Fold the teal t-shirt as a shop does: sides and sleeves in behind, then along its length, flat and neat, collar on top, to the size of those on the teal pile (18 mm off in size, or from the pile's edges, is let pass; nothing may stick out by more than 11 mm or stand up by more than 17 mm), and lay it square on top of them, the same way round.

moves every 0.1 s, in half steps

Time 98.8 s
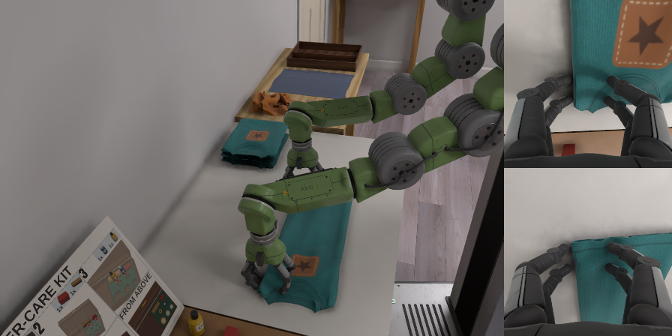C535 R532726548507600498595492471055t518464647i518536647m482536647r482465647e603652558 L503726451507600498595492471052t518535647i518466647m482467646r482534647e572641458

R502502500 Li500497501
hold
Lm500497501
Lm500496501
Rt500501500i500499500m500499500r500501500 Lt500499500i500499500m500499500r500499500
R502502500t500505499i500493499m500493499r500507499 Lt500494499i500507499m500507499r500492499
R502504500t500509498i500488498m500488498r500512498 L506506499t500490498i500515497m500515497r500485497
Rt500501500i500499500m500499500r500500501 Lt500487497i500519496m500519496r500482496
Rt500497501i500504501m500504501r500496501 Lt500491499i500512498m500512498r500489498
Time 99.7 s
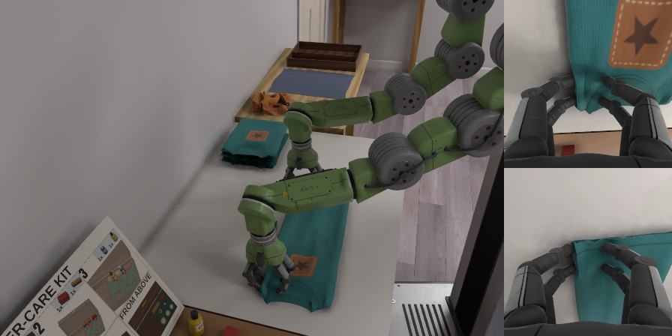C535 R532726548508600498595492471042t518470646i518528646m482528646r482472646e603652558 L503727451508600498595492471032t518526645i518478644m482478644r482522645e572642458

Rt500494501i500507501m500507501r500493501 L504502501i500505500m500505500r500496500
Ri500506501m500506501r500493501 Lt500498501i500500501m500500501
Rt500497500i500504500 L502504502i500499502m500498502r500501502
Ri500503500m500503500r500495500 L502506500i500498501r500502501
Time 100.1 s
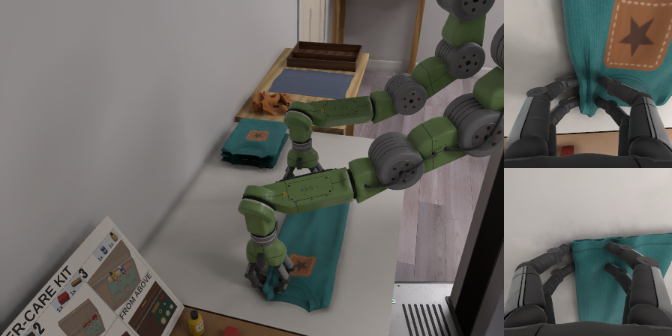C535 R532726547507600498595492471054t518465647i518535647m482535647r482468646e603652558 L504727451508600498595491471024t518522645i518482645m482482644r482519645e572641458

R502504502 Lt500500501i500498501m500498501r500502501
Rt500501500r500495500 L502508502m500498501
Ri500499500m500499500r500499501 Li500498501m500497501r500502501
R504506499t500507499i500490498m500489498r500510499 L504508499t500500501
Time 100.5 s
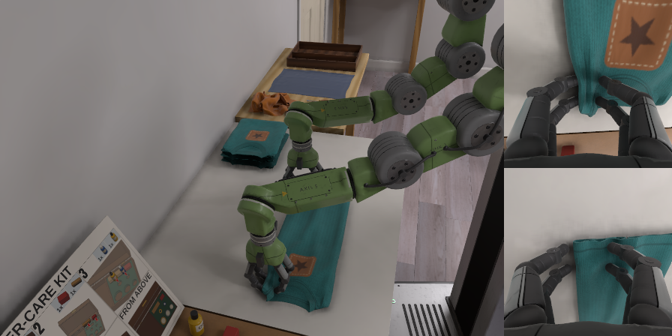C535 R532726548507600498596493471055t518465646i518537647m482536647r482465646e603652558 L503727451508600498595491471026t518523646i518481645m482482645r482520646e571641458

Rt500517496i500475494m500475494r500525494 L506508499t500502501i500495502m500495502r500504501
Rt500526492i500463487m500463487r500538487 Lt500506501i500491502m500491502r500507501
Rt500521494i500471491m500471490r500529490 Lt500508500i500488501m500488501r500509500
Rt500509499i500489498m500489498r500511498 L506506501t500509501i500488501m500487501r500508500
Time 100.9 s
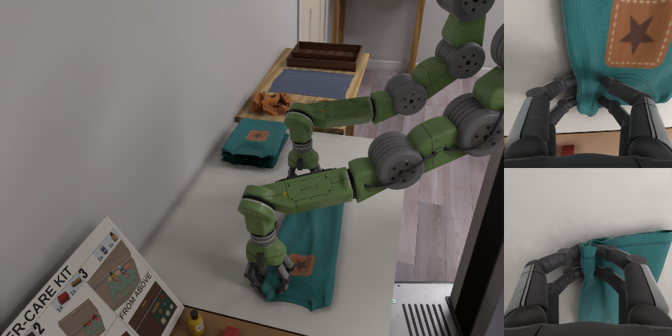C535 R533727548508600498595492471003t518487641i518507638m482510640r482491640e604653558 L503726451508600498595492471031t518526646i518479645m482479645r482526647e572641458

Rt500498504i500506506m500502504r500499504 Lt500507501i500487501m500487501
R502502500t500492505i500514507m500510506r500490506 Lt500505501i500488502m500488502
Rt500494504i500512506r500492505 L504508499i500489502m500490502
Rt500497502i500508504m500506503r500495503 Lm500491501
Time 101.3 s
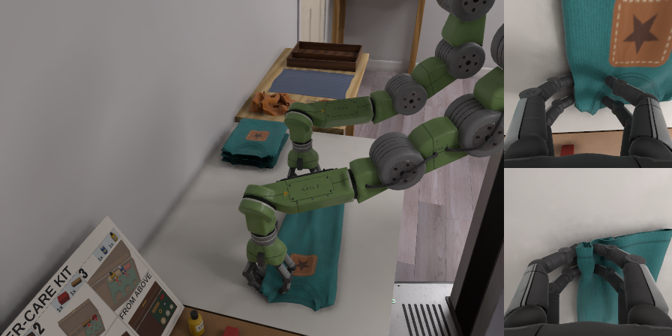C535 R532726547507600498595492471016t518482646i518515644m482516645r482484646e603653558 L504726451507600498595492471046t518532647i518471646m482470646r482531646e572642458

Ri500504502 L504508499i500491501m500491501
Rm500501501 Li500491501m500492501
Ri500502501r500501500 L504508501i500496501m500496501r500499500
L504506501t500494498i500508499m500508499r500491498
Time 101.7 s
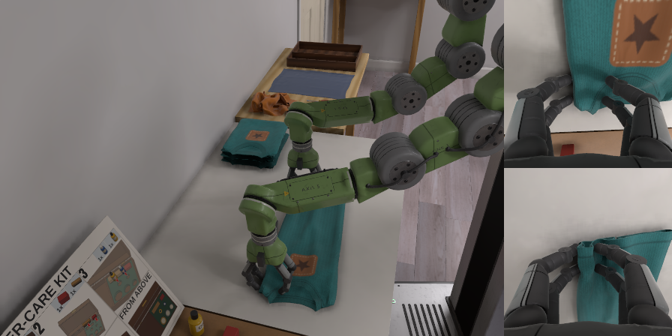C535 R532726547507600498595492471018t518482646i518516645m482517646r482483646e603653558 L504726451507600498596493471049t518533647i518468646m482467646r482531646e573642458

Rt500497500i500505501m500504501r500497500 Lt500484496i500523495m500522495r500478494
Rt500491500i500510501m500509501r500491500 L506506501t500475492i500535487m500535488r500466487
R506504501t500487500i500513501m500513500r500486500 L506504499t500478493i500531488m500531489r500471488
Rt500488501i500513502m500513501r500487501 L504504499t500488497i500514496m500514496r500487496
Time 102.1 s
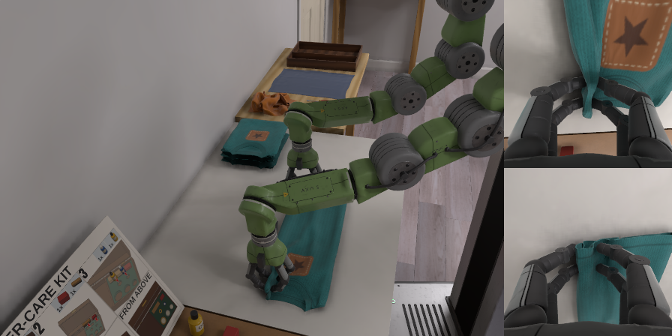C535 R532726547508600498595492471031t518476646i518523646m482522646r482478646e604653558 L504727451508600498595492471005t518514641i518493639m482490640r482509640e573642458

Rt500491501i500511501m500512501r500488501 Lt500496501i500502502m500505501r500495501
Rt500493501i500509501m500509501r500491501 Lt500499502i500499503m500501502r500499502
Rr500492500 Lt500500502i500498503m500499502r500500502
R502506500r500493500 L502506500t500501502i500498503m500499502r500501502
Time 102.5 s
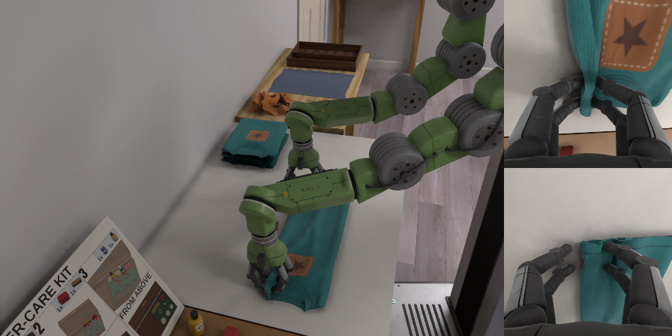C535 R533726547507600498595492471049t518468647i518533647m482533647r482469646e604653558 L504727451508600498595492471008t518514644i518490643m482489643r482510643e572642458

Rt500499500i500501500m500501500r500498500 Li500498502m500498502r500502502
Rt500508499i500488498m500488498r500512499 L504506499t500502501i500498501m500498501
R504506499t500520495i500471492m500471492r500529492 L506506499t500505502i500495501m500496501r500505501
Rt500531488i500456481m500457481r500544481 Lt500510502i500489501m500490501r500511501
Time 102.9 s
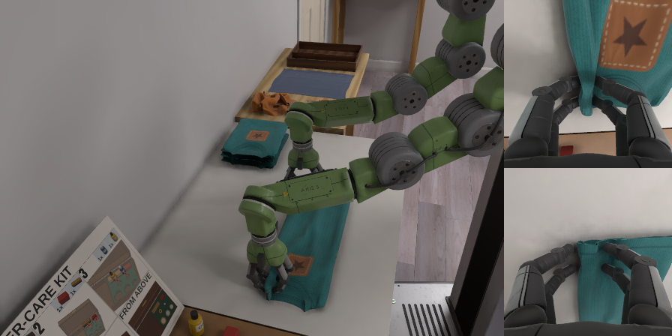C535 R533726547507600498595492471032t518476645i518524645m482524645r482477645e604653558 L504727451508600498595492471011t518514644i518487645m482486645r482513645e572642458

Rt500495502i500505502m500506502r500494502 Lt500514503i500486502m500486502r500514502
Rt500484505i500522507m500522507r500479507 L506504501t500514502i500487501m500486501r500512501
Rt500480506i500529508m500525507r500474507 L502498500t500512502i500488502m500487502
Ri500522504m500519504r500487503 Lt500508501i500489501m500489501
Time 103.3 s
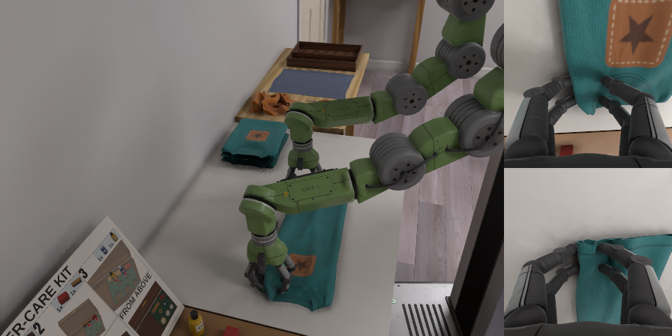C535 R533726547507600498595492471037t518473646i518527646m482527647r482474646e604653558 L504726451508600498595492471037t518527646i518475646m482474646r482526647e573642458

Rt500492501i500515502m500512502r500494501 L500502500t500505501i500492501m500492501
hold
Ri500503500m500503500 Lt500501500
Rt501498501i500499500m500499500 Lt500497499i500503500m500503500r500495499
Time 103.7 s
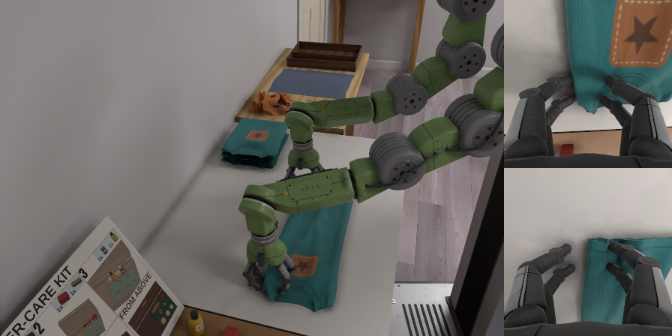C535 R533726547507600498595492471055t518468647i518540648m482538648r482471647e604653558 L504726451508600498595492471045t518532647i518470646m482470646r482528647e572642458

Ri500496499m500497499 Lt500488497i500516497m500516497r500484496
Rt501499501i500494500m500496499 Lt500480494i500527491m500527491r500474490
Rt500499500i500493499m500494498r500499500 Lt500481494i500526491m500526491r500475491
Rt500499500i500493499m500494499 Lt500489498i500513496m500513496r500487496
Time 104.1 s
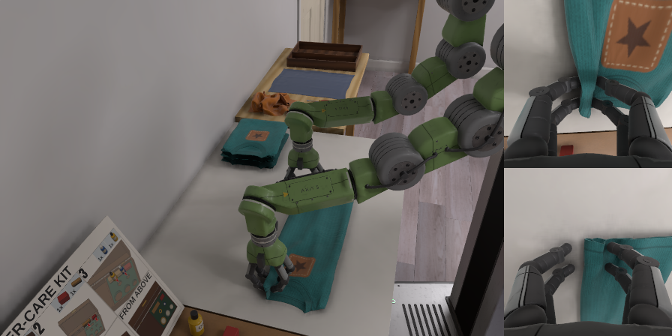C535 R532726547507600498595493471050t519469647i518535647m482535647r482470647e604653558 L504727451508600498595492471007t518515642i518491640m482489641r482509640e572642458

Rt499500500i500493499m500494499 Lt500498501i500500502m500503501r500497501
Ri500494499 Lt500500502i500499503m500502502r500499502
Rt500501500m500496500 Li500498503m500501502r500500502
Ri500497500r500500501 Lt500501501i500498502m500500501r500501502
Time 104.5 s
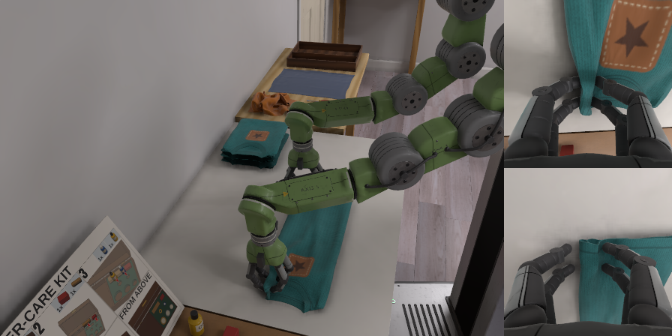C535 R532726547507600498595493471043t518469647i518529646m482529646r482470646e604653558 L504726451508600498595492471010t518515644i518489644m482488644r482510644e572642458

Rt500502500 Lt500501501i500498501m500499501
Li500498501m500498501r500501501
Rt500502500 Lt500501501i500498501r500501501
Li500498501
Lm500499501r500501501
Lt500501501
Ri500500501r500500501
Rm500501500
Ri500501500
hold
Rr500501500 Li500499501
Ri500501500
hold
hold
Rt500499500i500501500
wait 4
Rm500501501
Ri500501501
hold
hold
hold
Rm500501500
Ri500502500
hold
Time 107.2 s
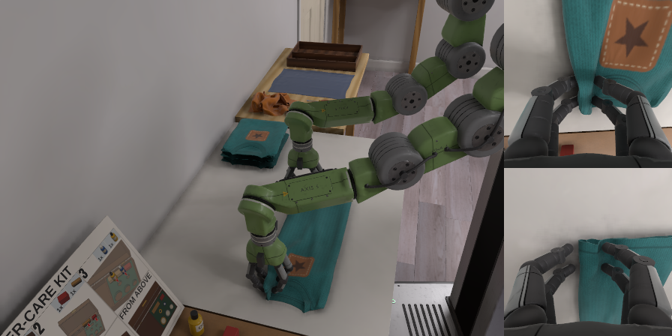C535 R532726547507600498595493471042t518471647i518529647m482529647r482471647e604653558 L504726451508600498595491471014t518515645i518485646m482485646r482513646e572641458

hold
hold
Rm500500499
hold
hold
hold
Ri500501500
Ri500500501
Rm500500501
hold
Ri500501500
Ri500500499r500501501
hold
hold
hold
Rr500501500
Ri500500501
hold
hold
hold
hold
Rm500499500
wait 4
Rm500500499
hold
hold
Rt500502500i500498500m500499500r500503500 Li500501500r500499500
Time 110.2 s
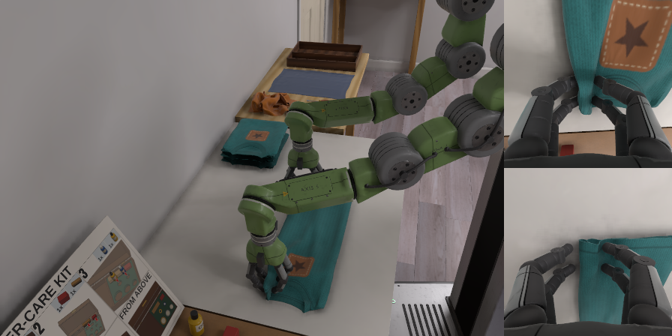C535 R532726547507600498595493471042t518471647i518529647m482529646r482471647e604653558 L504726451508600498595491471014t518515645i518485646m482485646r482513646e572641458

Rt500505499i500492498m500493499r500508498 Lt500496499i500507497m500507497r500493497
R506504501t500513497i500481495m500483496r500518495 Lt500491497i500515494m500514494r500486494
Rt500518494i500474491m500475492r500525491 L502504502t500487495i500520491m500519491r500481491
R502502500t500497501i500505502m500504502r500495502 Lt500490496i500515493m500515493r500485493
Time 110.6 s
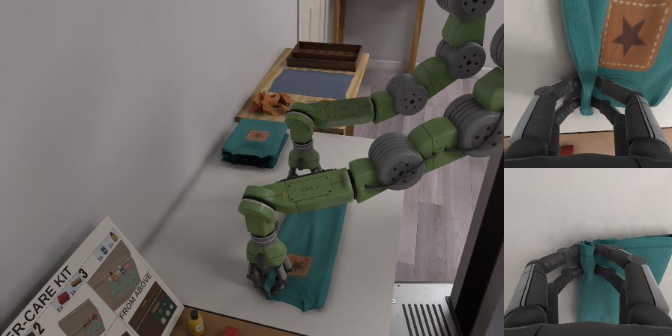C535 R533726547508600498595492471009t518485643i518510641m482512642r482489641e604653558 L504727451508600498595491471005t518512644i518491644m482489644r482508644e572642458

Ri500515504m500514504 Lt500492497i500511495m500512495r500488495
R502498502i500522506m500520506r500481506 L502498500
Ri500516503m500515503r500492502
Ri500511502 Lm500513495
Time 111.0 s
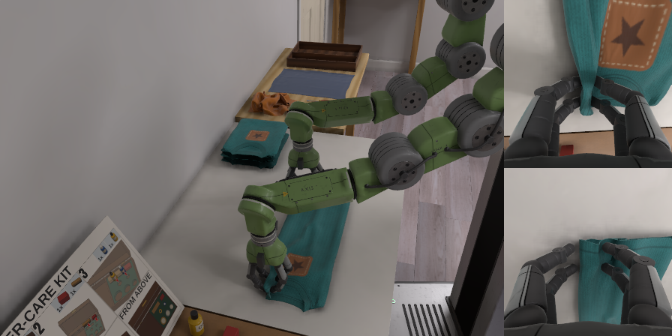C535 R533726547508600498595492471041t518473647i518531647m482531648r482474647e604653558 L504726451508600498595491471005t519512645i518491644m482489645r482508644e572642458

Ri500507501r500497500
Ri500503500
Ri500501500m500501500 Lt500494498i500508497m500510496r500491496
Rt500503500i500497499m500497499r500503500 Lt500491497i500512495m500514494r500486494
Rt500505500i500495499m500493499r500504500 Lt500481491i500527485m500528484r500472484
